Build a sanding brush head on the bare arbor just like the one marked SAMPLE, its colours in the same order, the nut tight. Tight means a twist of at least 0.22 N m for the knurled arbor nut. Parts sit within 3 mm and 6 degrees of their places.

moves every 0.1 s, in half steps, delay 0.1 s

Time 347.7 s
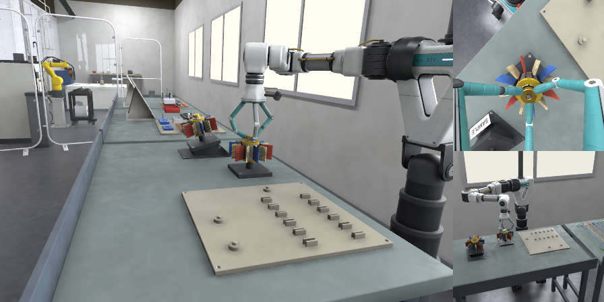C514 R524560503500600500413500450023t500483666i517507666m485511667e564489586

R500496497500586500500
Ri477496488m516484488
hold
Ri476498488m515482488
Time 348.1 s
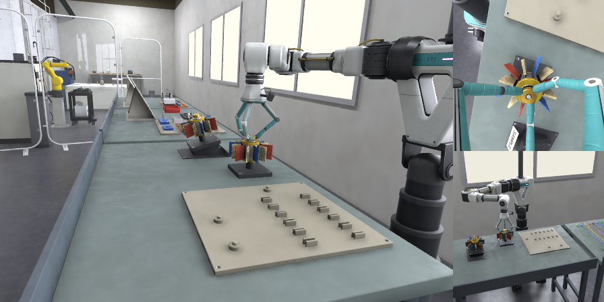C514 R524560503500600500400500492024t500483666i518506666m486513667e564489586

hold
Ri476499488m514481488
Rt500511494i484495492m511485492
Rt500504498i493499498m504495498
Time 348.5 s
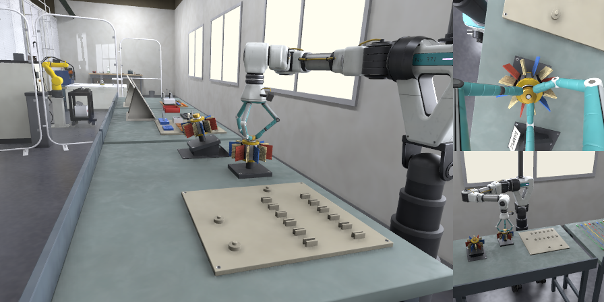C514 R524560503500600500400500493024t500483666i518506666m485513667e564489586

R500494500t500499500i500500501m500500501
Rt500499500i501501500m499501500
Rt500499500i502502500m498501500
Rt500499499i502502499m497501499
R501494499t500495500i504504500m494502500
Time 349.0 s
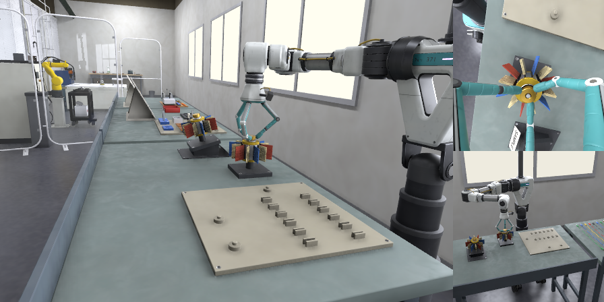C514 R523560503500600500400500494028t500480667i519506667m485513667e564489586

R503476497t500492500i505505500m493502500
R503450497t500493501i504505501m494501501
R504416498t500497500
R503388500t500500501i500502500m498499500
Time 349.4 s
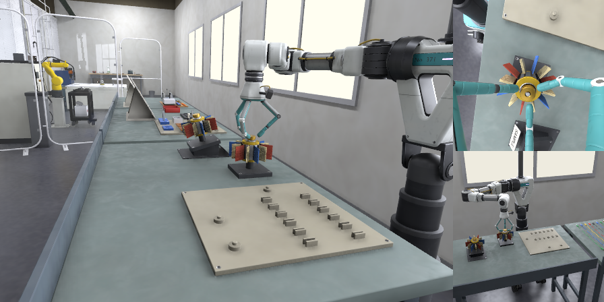C514 R523558503500600500400500494042t500472667i524512667m477515667e564488585

R503372500
R503366500i500501500e490464490
R503382497e490466488
R504404498e496470490
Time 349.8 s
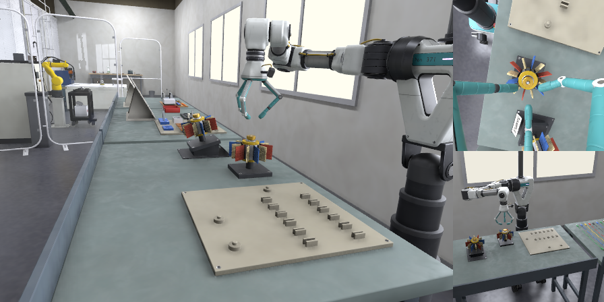C514 R523540503500600499400500494043t500472668i524514667m475514667e563484584

R504438498
hold
hold
hold
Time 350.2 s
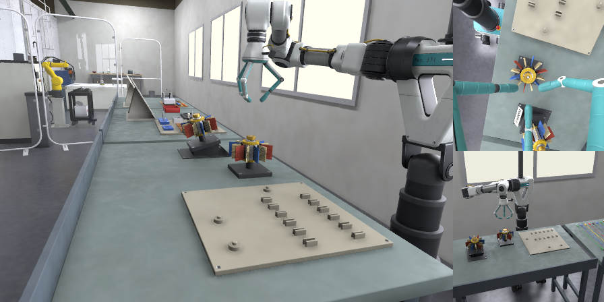C514 R523528503500600499400500494044t500472668i525514667m475514667e562480583

R503496497
hold
hold
hold
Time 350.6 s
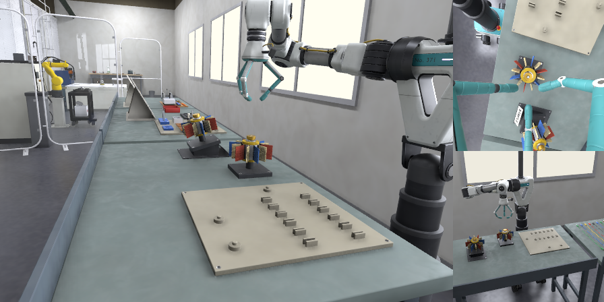C514 R523528503500600500400500494044t500472668i525514667m475514667e562480583

hold
hold
hold
hold
